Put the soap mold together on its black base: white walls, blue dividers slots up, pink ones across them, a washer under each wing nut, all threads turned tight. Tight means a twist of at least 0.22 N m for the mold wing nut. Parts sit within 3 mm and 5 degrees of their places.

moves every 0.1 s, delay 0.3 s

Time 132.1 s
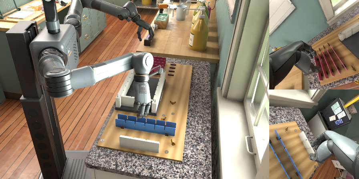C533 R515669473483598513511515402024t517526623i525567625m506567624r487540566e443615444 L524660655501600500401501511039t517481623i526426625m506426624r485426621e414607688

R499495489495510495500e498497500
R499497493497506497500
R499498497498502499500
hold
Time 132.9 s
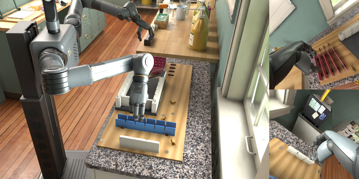C533 R515665462500600500478500402024t517526623i525567625m506567624r487540566e441613444 L524660655501600500401501511039t517481623i526426625m506426624r485426621e414607688

hold
R500501500
hold
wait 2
R499514496498500501500t500497500i500503500m500503500
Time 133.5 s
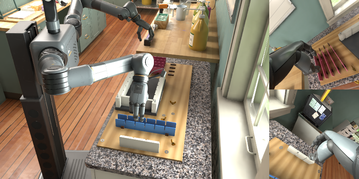C533 R515665462500600500479500402024t517526623i525567625m506567624r487540566e441613444 L524660655501600500401501511039t517481623i526426625m506426624r485426621e414607688

R498530493495501501500
R498544492495501501500t500498500
R499548494496500501500
R499541496
R499527499
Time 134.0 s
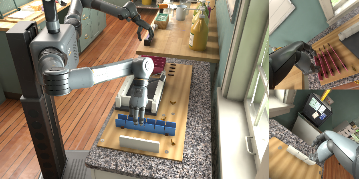C533 R515671461499600496478496402028t517524623i526569625m506569624r487540566e442615444 L524660655501600500401501511039t517481623i526426625m506426624r485426621e414607688

R499513500
hold
R500500500
hold
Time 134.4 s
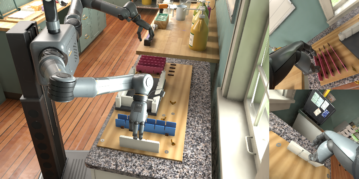C533 R514688459498600493478493403030t517524623i526570625m506570625r487540566e444620444 L524660654501600500401501511039t517481623i526426625m506426624r485426621e414607688

hold
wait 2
R499506500
R499513501500500499500
R499519501
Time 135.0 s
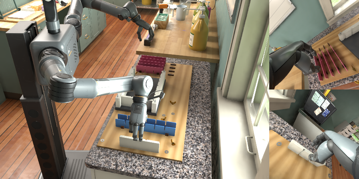C533 R515689459498600493478493403030t517524623i526570625m506570625r487540566e445621444 L524660654501600500401501511039t517481623i526426625m506426624r485426621e414607688

R499520500e505504502
R499517500
R500511500
R500506500
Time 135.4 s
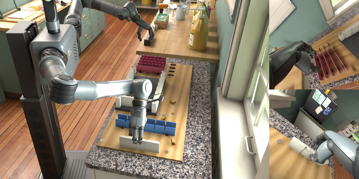C533 R514695459499600493478493403030t517524623i526570625m506570625r487540566e445623444 L524660655501600500401501511039t517481623i526426625m506426624r485426621e414607688

hold
hold
hold
Rt500505500i499494500m500495500
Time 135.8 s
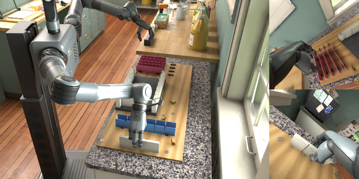C533 R514699459499600493478493403030t517524623i526570625m506570625r487540566e446624444 L524660655501600500401501511039t517481623i526426625m506426624r485426621e414607688

hold
Rt500505500i499493499m500495500
Rt500504500i499493499m500495500
Rt500504500m500495500
Rt500504500i500496500m500495500
Rt500504500i500496500m500495500
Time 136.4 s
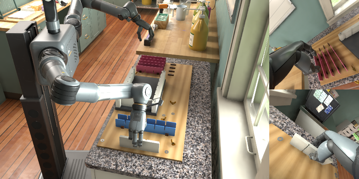C533 R514699459499600493478493403020t517528623i525564625m506565625r487540566e446624444 L524660655501600500401501511039t517481623i526426625m506426624r485426621e414607688

Rt500504500i500496500m500495500
Rt500499500i500501500m500495500
Rt501508498i500497499m500497498
Rt502522492i499491496m500492495r500500498
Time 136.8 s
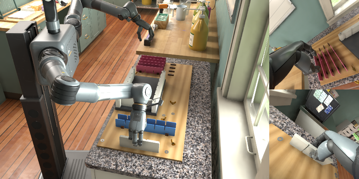C533 R514699459499600493478493403010t517532624i525559625m506559625r487540566e446624444 L524660655501600500401501511039t517481623i526426625m506426624r485426621e414607688

R500500500t504533485i499484494m500487492r500500497
R500491500t505534483i499483492m500484491
R500475500t505533484i499482492r500500497
R500459500r500500497
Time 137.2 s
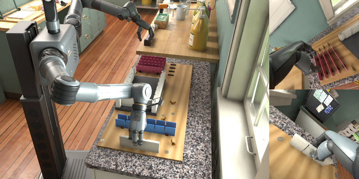C533 R514699459499600493478493403007t517534623i524558624m506557625r487540566e446624444 L524660655501600500401501511039t517481623i526426625m506426624r485426621e414607688

R500449501
R501449506500497500500r500500497
R502454517500490500500
R504467531500481500500
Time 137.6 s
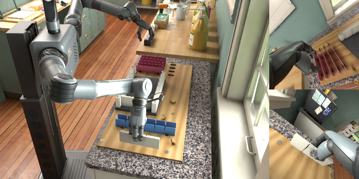C533 R514690459499600493478493403005t517535623i524557624m506557624r487540562e444621444 L524660654501600500401501511039t517481623i526426625m506426624r485426621e414607688

R504485543500473500500r500501498e503493503
R505496551500468500500
R505500554500466501500
R506501553500467501500r500501499
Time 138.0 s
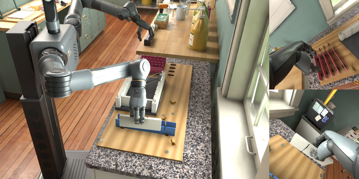C533 R515671466500600493493493401005t517535623i524557624m506557624r487540559e442615444 L524660654501600500401501511039t517481623i526426625m506426624r485426621e414607688

R506500552501467500500
R505500552501467500500
R505500552501467500500e512501506
R505500553501466500500e513501507
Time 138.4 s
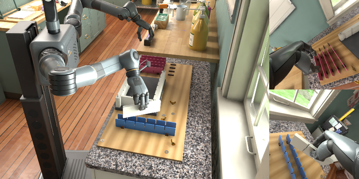C533 R517670488503600493540492409005t517535623i524557624m506557624r487541558e446615446 L524660655501600500401501511039t517481623i526426625m506426624r485426621e414607688

R506499553501467499500e514501508
R506500553501466500500
R506500551501467500500
R506500552501467500500
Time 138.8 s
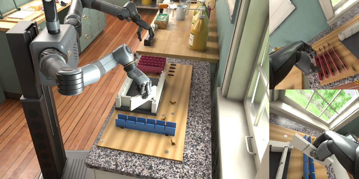C533 R519670511506600495579493439005t517535623i524557624m506557624r487542557e452616449 L524660654501600500401501511039t517481623i526426625m506426624r485426621e414607688

R506500552501466500500
R507500552501467500500e517503512
R507499553501467500500e519503515
R506499552501467499500e519503517
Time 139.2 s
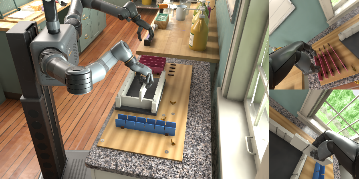C533 R521670534507600498598493484005t517535623i524557624m506557624r487542557e459618453 L524660654501600500401501511039t517481623i526426625m506426624r485426621e414607688

R506500552501467500500e520504519
R507500552501467500500e522503525
R507499552501467500500e522502527
R507500552501467500500e522501531
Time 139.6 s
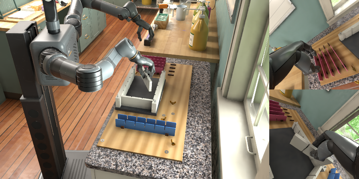C533 R524670556507600502594493533005t517535623i524557624m506557624r487542557e468620460 L524660655501600500401501511039t517481623i526426625m506426624r485426621e414607688

R507499552501467500500e522500536
R508501552501467500500e522502542
R508503552501467500500
R506509543501473500500
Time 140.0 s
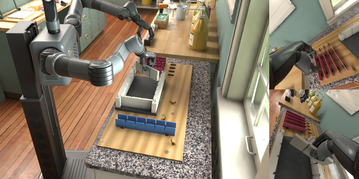C533 R526670579505600504567493574005t517535623i524557624m506557624r487542557e477621472 L524660654501600500401501511039t517481623i526426625m506426624r485426621e414607688

R503515526502484500500
R501515510501493500500
R500508501
hold
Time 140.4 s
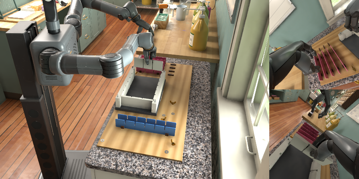C533 R528672600503600506527493596005t517535623i524557624m506557624r487542557e485623491 L524660655501600500401501511039t517481623i526426625m506426624r485426621e414607688

hold
hold
hold
hold
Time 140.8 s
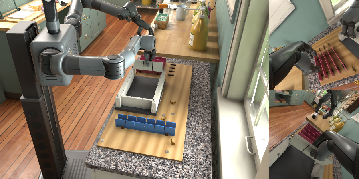C533 R528677603502600507521493597005t517535623i524557624m506557624r487542557e486626494 L524660654501600500401501511039t517481623i526426625m506426624r485426621e414607688

R500499499
hold
hold
hold
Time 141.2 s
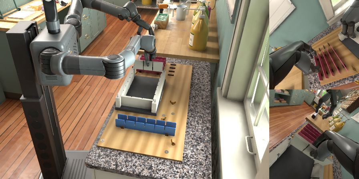C533 R528677603502600507522493597005t517535623i524557624m506557624r487542557e486626494 L524660655501600500401501511039t517481623i526426625m506426624r485426621e414607688

R499501500502499501500
R498503500503498502500
R499503500502498501500
hold
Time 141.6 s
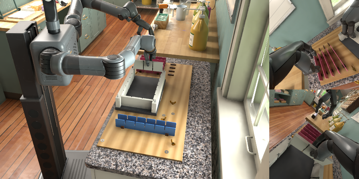C533 R528677603502600508521492597005t517535623i524557624m506557624r487542557e486626494 L524660655501600500401501511039t517481623i526426625m506426624r485426621e414607688

hold
hold
hold
hold
hold
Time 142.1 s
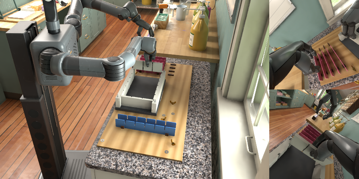C533 R528678603500599510519490598005t517535623i524557624m506557624r487542557e486628494 L524660655501600500401501511039t517481623i526426625m506426624r485426621e414607688

hold
R499500500
R499501500
R500502499
R500503499
R500503500
R499504500
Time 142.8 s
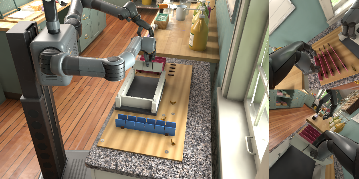C533 R528678603500599510519490598005t517535623i524557624m506557624r487542557e486628494 L524660655501600500401501511039t517481623i526426625m506426624r485426621e414607688

R499504500
R500504500
R500504500
hold
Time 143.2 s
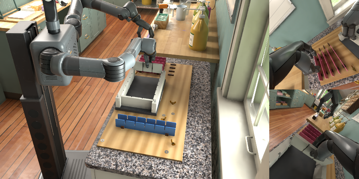C533 R528680603500599510519490598005t517535623i524557624m506557624r487542557e486629494 L524660655501600500401501511039t517481623i526426625m506426624r485426621e414607688

hold
hold
R499506499
R499513499e500504500
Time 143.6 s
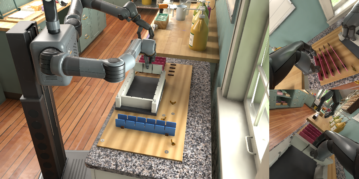C533 R528681603500599510519490598005t517535623i524557624m506557624r487542557e486630494 L524660655501600500401501511039t517481623i526426625m506426624r485426621e414607688

R499519500e501505503
R500520500499499500500
R499520500
R499517499
R499513499
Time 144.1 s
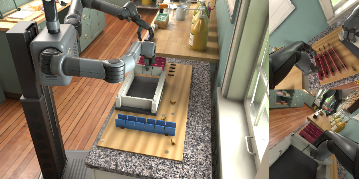C533 R528686603500599510519490598005t517535623i524558624m506557624r487542557e486631494 L524660655501600500401501511039t517481623i526426625m506426624r485426621e414607688

R499508499t505532485i498481491r500501499
R499504499
hold
hold
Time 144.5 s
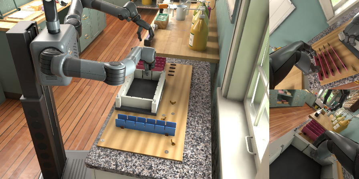C533 R528694603500600509519491598005t517535623i524558624m506557624r487542557e486635495 L524660655501600500401501511039t517481623i526426625m506426624r485426621e414607688

Rt503517494i499490496m500491496
R500500500t500501500i500500501m500499500
Rt500499500i500501500m500501500
R499500499t500499500i500501500m500502500
R500499499t500499499i500502499m500502499
R500496500t500498499i500502499m500502499
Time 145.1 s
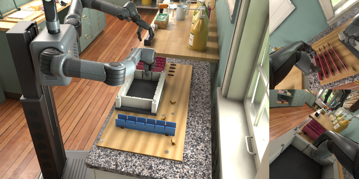C533 R528694603501600509519491598007t517534623i525558625m506558625r486543556e486635495 L524660655501600500401501511039t517481623i526426625m506426624r485426621e414607688

R500484500t500497500i500503500m500503500
R500471498i500502500m500502500
R499461491m500502500r500499504e498480489
R499459481m500501500r500497506e495479482
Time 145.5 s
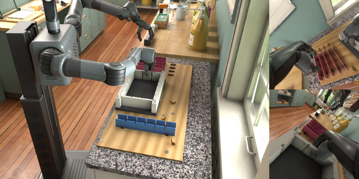C533 R528694603500600509519491598012t517532623i525561624m506560624r486543556e486635495 L524660655501600500401501511039t517481623i526426625m506426624r485426621e414607688

R499472465i500501500r500498507e489485468
R497490451r500499506e484496459
R497498445r500500504e479499455
R497500443500501500500r500500503e477499458
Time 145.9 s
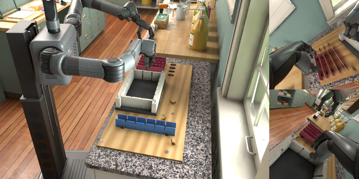C533 R528679599501600509519491598016t517530623i525563624m506563624r487541560e485628490 L524660655501600500401501511039t517481623i526426625m506426624r485426621e414607688

R497501443e474497460
R497501445
R497500445500500501500
R497501443
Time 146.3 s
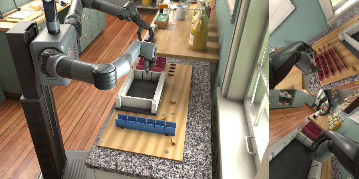C533 R527676577501600510519490598017t517530623i525564624m506563624r487540566e477626472 L524660654501600500401501511039t517481623i526426625m506426624r485426621e414608688

R497501443
R497501443e469492476
R497500444499501500500
R497500444
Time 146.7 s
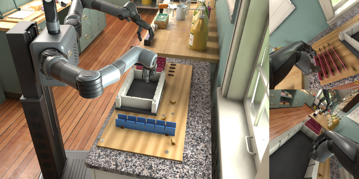C533 R526676553501599510520490597017t517530623i525564624m506563624r487540567e465626457 L524660655501600500401501511039t517481623i526426625m506426624r485426621e414608688

R497501445
R498501444500500501500
R498501444
R498504447
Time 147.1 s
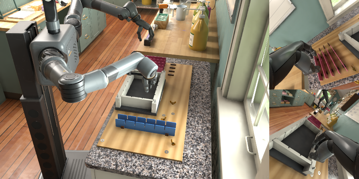C533 R525676529502600509521490597017t517530623i525564624m506563624r487540567e451623447 L524660655501600500401501511039t517481623i526426625m506426624r485426621e414607688

R498519458
R498534473e496504498
R499536487
R500528496
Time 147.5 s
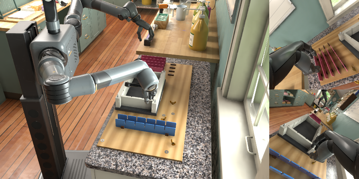C533 R524677505502600510521490597017t517530623i525564624m506563624r487540567e441621442 L524660654501600500401501511039t517481623i526426625m506426624r485426621e414607688

R500515500
hold
R499500500500501499500
hold
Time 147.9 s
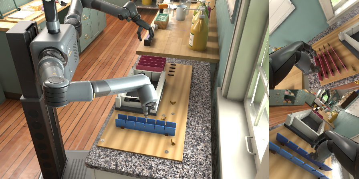C533 R524690498501600510521490597017t517530623i525564624m506563624r487540567e440624442 L524660654501600500401501511039t517481623i526426625m506426624r485426621e414607688

hold
hold
hold
R500504500
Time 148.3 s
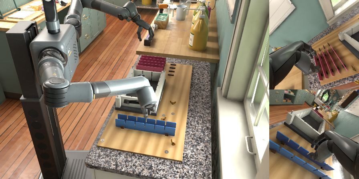C533 R523692498502600510522490597017t517530623i525564624m506563624r487540567e440624442 L524660655501600500401501511039t517481623i526426625m506426624r485426621e414607688

R499510500
R499515500500501500500
R499516500500501499500
R499514500
R500510500
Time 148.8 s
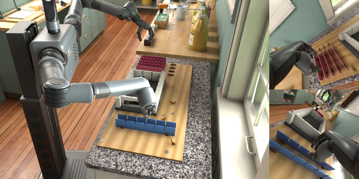C533 R523694498502600510521490597017t517530623i525564624m506563624r487540567e440625442 L524660655501600500401501511039t517481623i526426625m506426624r485426621e414607688

hold
hold
hold
Rt500504500i500496500m500496500
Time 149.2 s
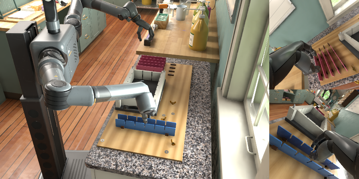C533 R523699498503600510522490597017t517530623i525564624m506563624r487540567e441627442 L524660654501600500401501511039t517481623i526426625m506426624r485426621e414607688

hold
Ri500496500m500496500
Rt500503500i500496500m500496500
Rt500503500i500496500m500496500
Rt500503500i500496500m500496500
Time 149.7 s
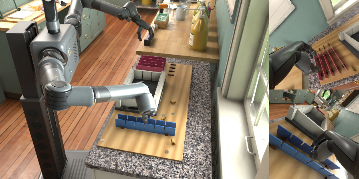C533 R523700498503600510522490597011t517532623i525561624m506560624r487540567e441627442 L524660655501600500401501511039t517481623i526426625m506426624r485426621e414607688

Rt500503500i500495500m500495500
Rt500503500i500495500m500495500
Rt500502500m500500501
Rt502512496i500495498m500495497r500500499
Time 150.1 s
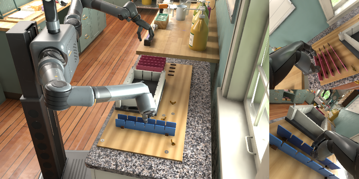C533 R523700498503600509522490597004t517536623i524556624m506556624r487540567e441627442 L524660655501600500401501511039t517481623i526426625m506426624r485426621e414607688

Rt503525489i499490494m500489493r500500497
Rt505533483i499484492m500484490
R500492500r500500497
R500476500r500500497
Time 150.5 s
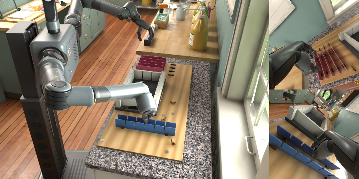C533 R523699498503600509522490597000t517537623i524553625m506553625r487540566e441627442 L524660655501600500401501511039t517481623i526426625m506426624r485426621e414607688

R500461500i499483492m500484490r500500497
R500451500r500500497
R500448505500497500500
R499451512500492500500m500484491r500501497e506487504
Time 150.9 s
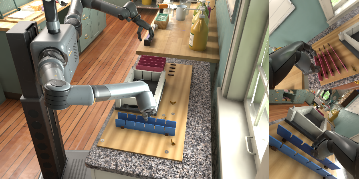C533 R523695498503599510522490597000t517540622i524553624m506553624r487540563e440626441 L524660654501600500401501511039t517481623i526426625m506426624r485426621e414607688

R497464525500484501500
R496482539500475501500
R495496548500470501500r500501498
R494500552500468500500
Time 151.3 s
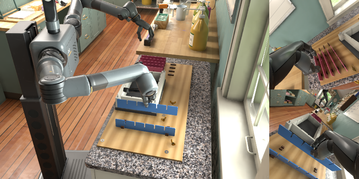C533 R523675500503600509517490598000t517540622i524553624m506553624r487541559e438620442 L524660654501600500401501511039t517481623i526426625m506426624r485426621e414607688

R494500551501468500500
R493499552501467501500e546511534
R493500551500468501500e544508539
R493500551500468500500e542506544
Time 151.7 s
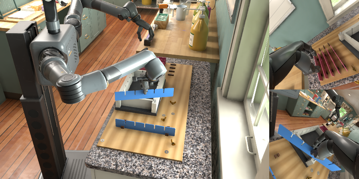C533 R520670519498600509476491597000t517540622i524553624m506553624r487542557e454625448 L524660654501600500401501511039t517481623i526426625m506426624r485426621e414607688

R493500551500468500500
R493500552500468500500
R493501552500468499500
R492504551500468499500e525501561
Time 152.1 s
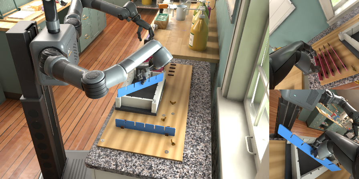C533 R517670540493599507434490575000t517540622i524553624m506553624r486542556e473629465 L524660655501600500401501511039t517481623i526426625m506426624r485426621e414607688

R493509541500474500500e516501553
R496516524500485500500
R498516510500494500500
R499508501
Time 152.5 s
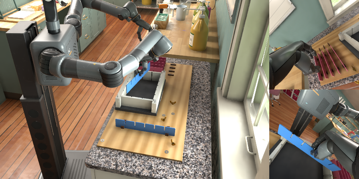C533 R514671562491600503407490535000t517540622i524553624m506553624r486542556e485631490 L524660654501600500401501511039t517481623i526426625m506426624r485426621e414607688

hold
R500500499
hold
hold
